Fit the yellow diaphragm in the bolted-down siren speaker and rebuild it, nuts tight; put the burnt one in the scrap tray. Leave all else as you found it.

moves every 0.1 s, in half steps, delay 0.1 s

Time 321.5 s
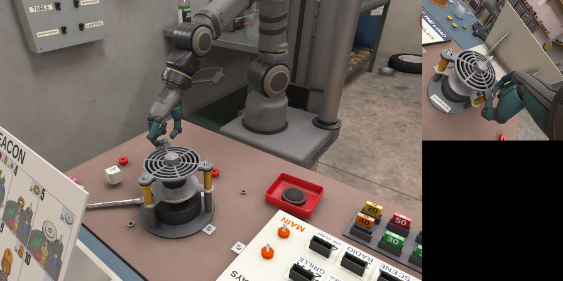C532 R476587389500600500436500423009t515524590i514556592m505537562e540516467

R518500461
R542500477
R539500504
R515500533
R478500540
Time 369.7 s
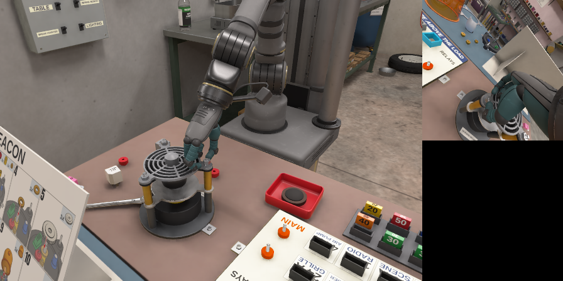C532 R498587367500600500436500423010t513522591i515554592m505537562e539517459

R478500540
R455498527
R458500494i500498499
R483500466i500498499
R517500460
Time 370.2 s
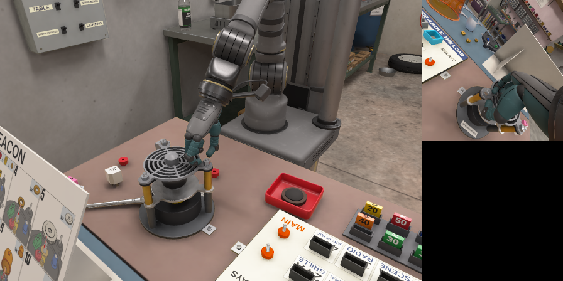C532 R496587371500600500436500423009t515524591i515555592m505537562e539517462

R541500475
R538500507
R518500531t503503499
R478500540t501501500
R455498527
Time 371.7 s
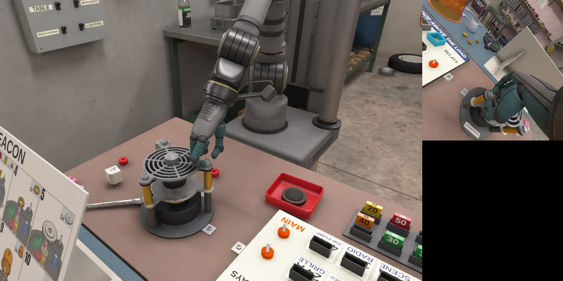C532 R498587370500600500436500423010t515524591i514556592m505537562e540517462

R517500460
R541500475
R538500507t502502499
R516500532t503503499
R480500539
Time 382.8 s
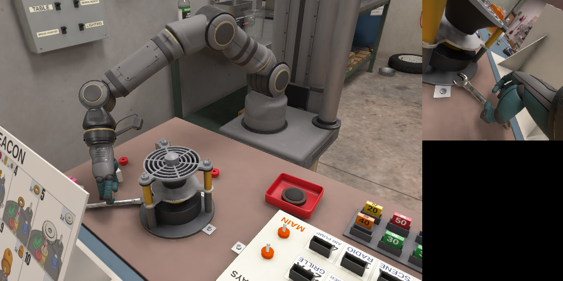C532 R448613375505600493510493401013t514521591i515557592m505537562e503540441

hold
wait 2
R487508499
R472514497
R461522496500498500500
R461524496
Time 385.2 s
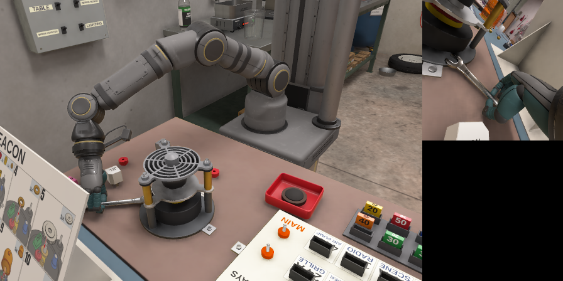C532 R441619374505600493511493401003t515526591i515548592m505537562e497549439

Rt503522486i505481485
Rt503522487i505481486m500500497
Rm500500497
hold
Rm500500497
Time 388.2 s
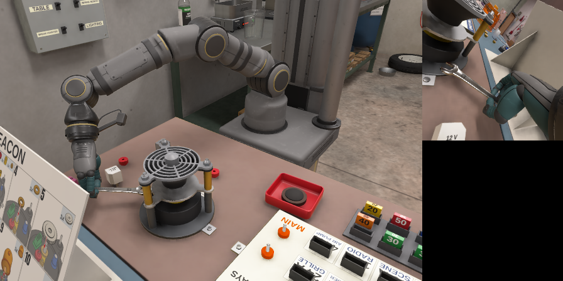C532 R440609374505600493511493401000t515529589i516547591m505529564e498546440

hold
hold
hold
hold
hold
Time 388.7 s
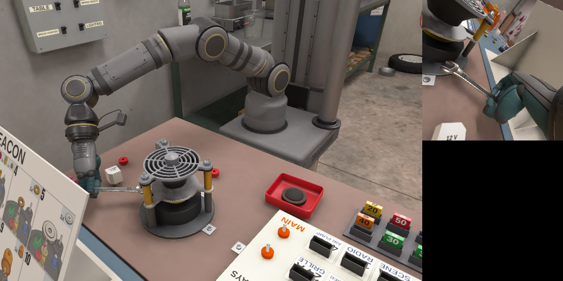C532 R440609374505600493511493401000t515529589i516547591m505528568e498546440

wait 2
R484490507
R472480515
R473464518499504498500
R487448521499508498500
R509428529498518496500
R523414542498530496500
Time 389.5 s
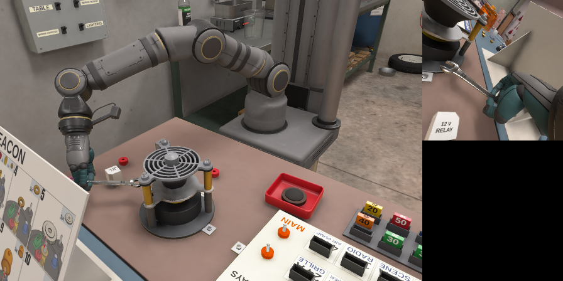C532 R436605376505600493510493401000t515529589i516547591m505528568e497547441

R532406553498538495500e577404536
R538406560498542495500
R538410562498542495500
R537422558498540495500
R530446548498534495500
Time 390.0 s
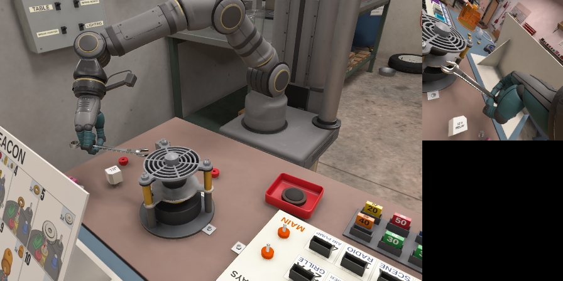C532 R442588386506599490486491401000t515529589i516547591m505528568e510530448

R523474536498526496500
R513502520
R507518510
R502520504
hold
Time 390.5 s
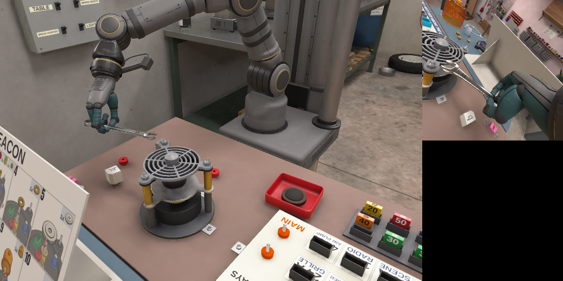C532 R446583392506599488470490405000t515529589i516547591m505528569e519523454

hold
R500502500
R500502500
hold
hold
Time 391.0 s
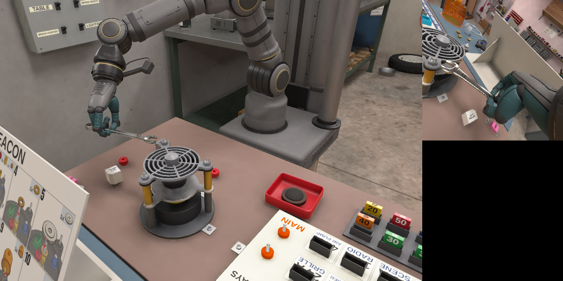C532 R446584393506599488469491405000t515529589i516547591m505528568e519523454

hold
R505502502500502500500
R512506503500504500500
R516508502
R516506502
R515504500
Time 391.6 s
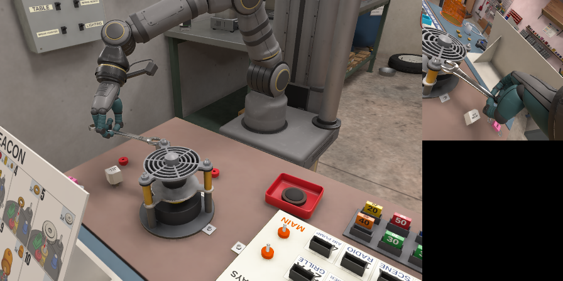C532 R448586393506599488468490406000t515529589i516547591m505528569e520523455

R513502501
hold
R507500501
hold
hold
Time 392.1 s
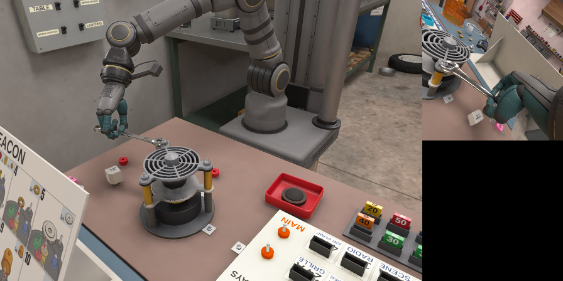C532 R450586393506599488468490406000t515529589i516547591m505528569e522522456

R500500500
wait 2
R506500499
R512502501500504500500
R516500512496516502500
R516498526491530504500
R518498536491540504500
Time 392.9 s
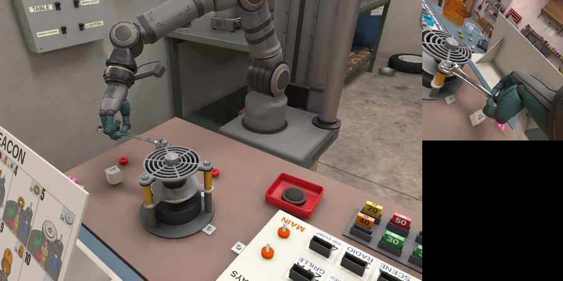C532 R452586393505599488466490407000t515529589i516547591m505528569e523521457

R519498538495546502500
R523498538498550501500
R525498537500550500500
R529498535500550500500
R530498533500550500500
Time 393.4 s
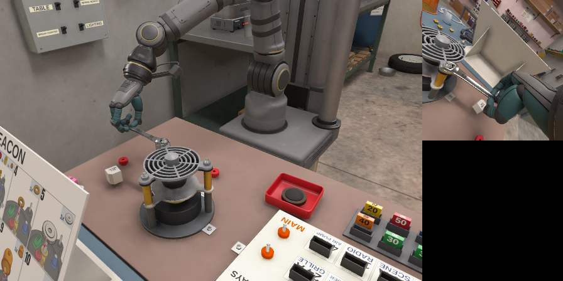C532 R455586400499599484440486421000t514529589i516547591m505528569e534517466

R531498530500550500500
R532498527500550500500
R535496524500550500500
R536496521501550502500
R537496519501550502500
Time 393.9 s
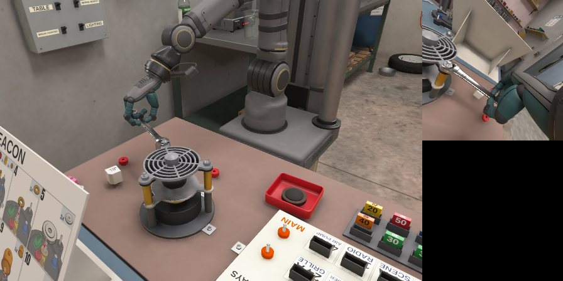C532 R461586407495599485417487446000t514529589i515547591m505528569e543516474

R539496518501550502500
R540498515501550502500
R541498513501552502500
R542498510501552502500
R543498507501552502500
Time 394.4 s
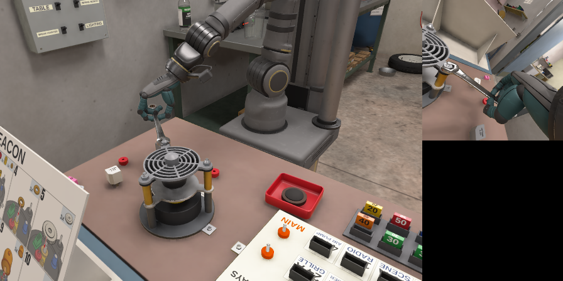C532 R469586410489599488404487476000t514529589i515547591m505528569e553517474

R543496503501552502500
R542496501501552502500
R543496498500552500500
R544496496500550500500
R544496491500550500500
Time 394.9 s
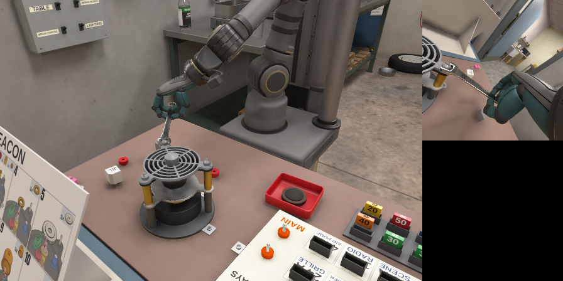C532 R477586412485599492401486510000t514529589i515547591m505528569e558518471

R543496489502550499500
R542496486502552499500
R539496485500548500500
R531496486500536500500
hold
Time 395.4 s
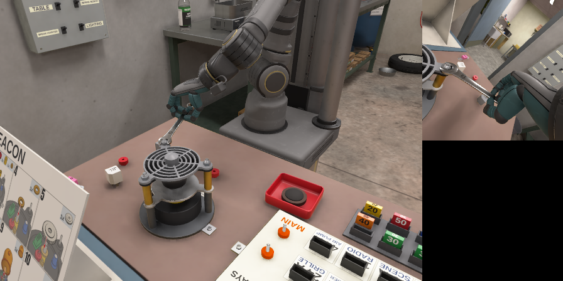C532 R485585410484599498410486542000t514529589i515547592m505528569e552517468

R508498494500510500500
hold
R503498497
hold
hold
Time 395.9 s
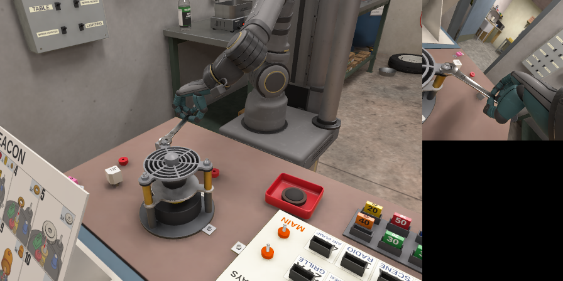C532 R487585410484599499415486550000t514529589i515547592m505528569e548516466

R497500499499494498500
R492504501498490496500
R488504503498484496500
R486502504498484496500
R490498507499488498500
R495500509
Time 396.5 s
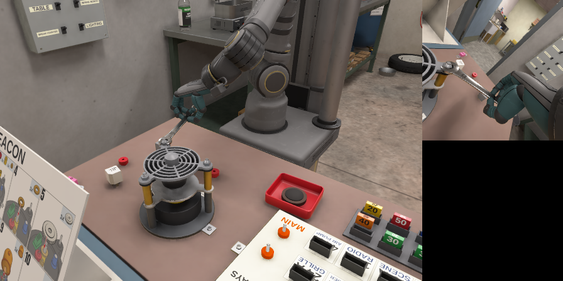C532 R486586410486599498411488545000t514529589i515547592m505528569e551516467

R499498513
R502500514
R501498513
R501500508
hold
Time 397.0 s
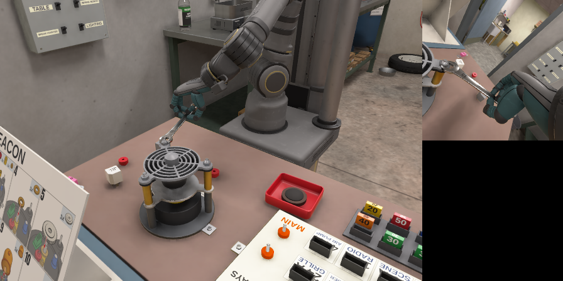C532 R486586412486599497410489542000t515529589i515547592m505528569e555517469

hold
hold
R499498507
R500496515
R502494519
R501490522
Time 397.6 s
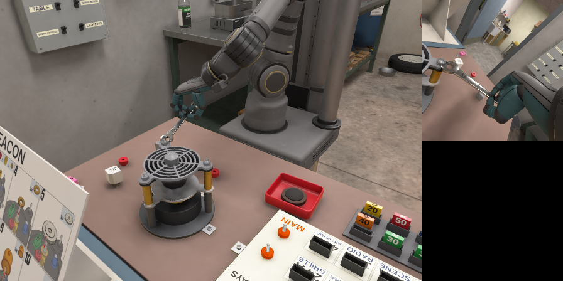C532 R486586413486599497410488542000t515529589i515547592m505528569e556517469

R498470514500496500500
R493448503500492500500
R482438484500480500500
R470440467500470500500
R461456456500460500500
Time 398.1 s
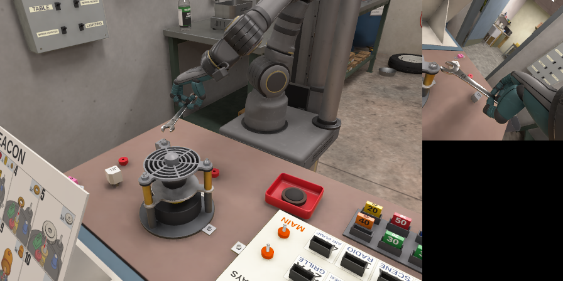C532 R485580415486599497408488538000t515529589i515547592m505528569e561518472

R454474450500454500500
R453488449500450500500
R450496448500448500500
R450500446500448500500
R450502446500448500500
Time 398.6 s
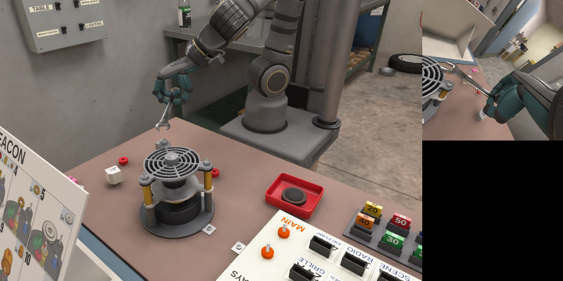C532 R478574406488599493401489509000t515529589i515547592m505528569e555517471

R450504448500450500500
R452504447497450499500
R452504447497450499500
R452504445497448499500
R452502445500448500500
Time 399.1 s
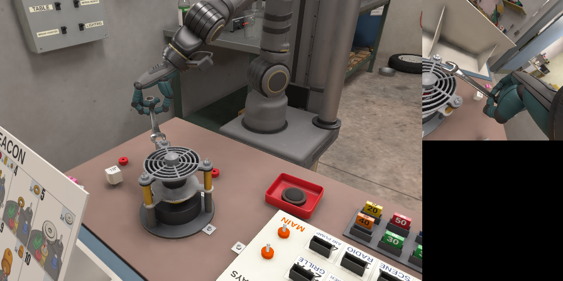C532 R469575395492599490404490475000t515529589i515547592m505528569e545516469

R452502445500448500500
R450502448500448500500
R450504448498450501500
R450504448498450501500
R452502445498448501500
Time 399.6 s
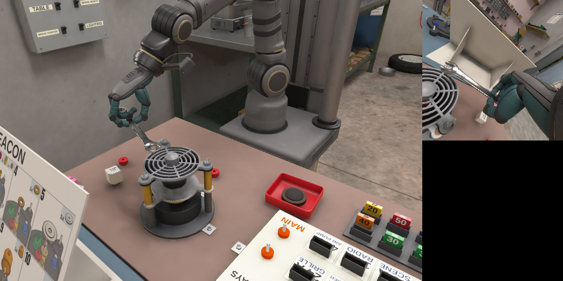C532 R460575384497599488418491444000t515529589i515547592m505528569e533517464

R452502445500448500500
R452502445499448498500
R450504448499448498500
R452504447497448499500
R452506447498448501500
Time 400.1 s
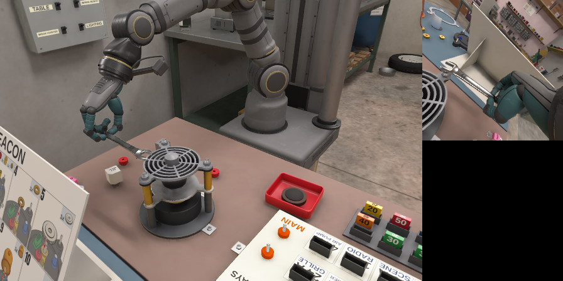C532 R451576373502599488442492419000t515529589i515547592m505528569e515524459

R453510449498450501500
R458520455498458501500
R468530466497468499500
R480538478497480499500
R489538490
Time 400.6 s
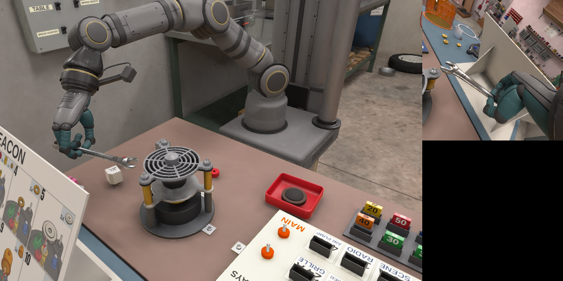C532 R442579364506599489470491405000t515529589i515547592m505528569e499538452

R496528495500496500500
R497516499
hold
hold
hold
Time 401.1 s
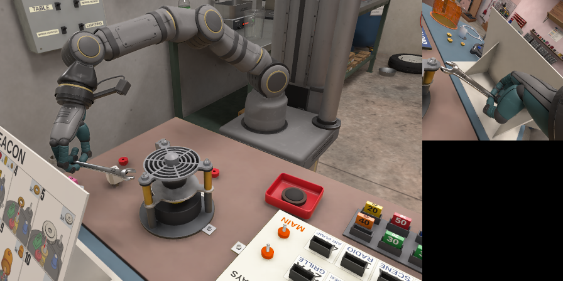C532 R441584362506599489474491404000t515529589i515547592m505528569e496542450

hold
hold
R505504502496500500500
R512508503492500497500
R517508503492500497500
R519506503
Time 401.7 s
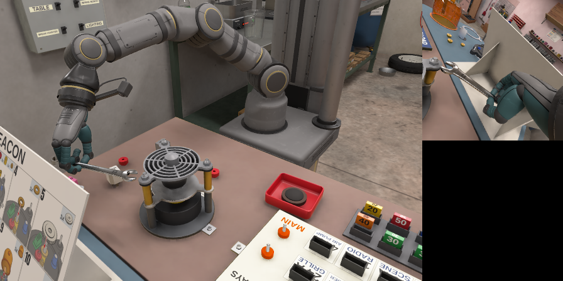C532 R442585362507599486474489404000t515529589i515547592m505528569e496541452

R518504501496500500500
R516504502497500499500
hold
R507500501
hold
